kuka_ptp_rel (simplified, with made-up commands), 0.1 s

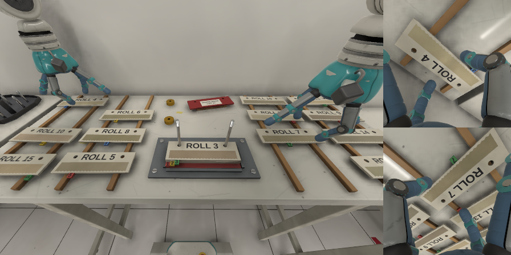R joints 87 65 -105 122 -97 60 -107, 369 -258 47, -1 0 -100, 100 1 -1, 56, tips 0 -35 123, 93 0 111, 0 35 123, -93 0 111. L joints 63 59 -70 81 -96 77 -144, 518 352 37, 0 0 -100, -100 -2 0, 51, tips 0 32 123, 96 0 108, 0 -33 123, -96 0 108. Torso joints 486. Base. Head 0 43. Camera 160 0 234, 73 0 -68, 0 -100 0

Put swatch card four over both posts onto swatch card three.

R: GRIP(56.7)
L: PTP_REL {A1 0.00, A2 -0.03, A3 0.00, A4 -0.06, A5 0.00, A6 0.00, A7 -0.03}
L: GRIP(51.6)
